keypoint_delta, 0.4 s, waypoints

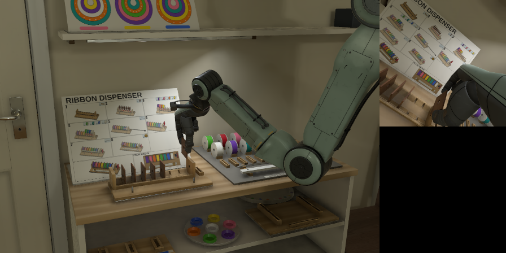R -16 415 1224, -2 100 9, -34 -9 93, 28, tips 19 23 149, 19 88 150, 8 54 76, -13 51 67. Base. Camera 542, 0 28 96, 100 0 0

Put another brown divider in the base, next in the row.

R461534478490499515501501487t501513498i501488498m500500500r500500500 B500500500
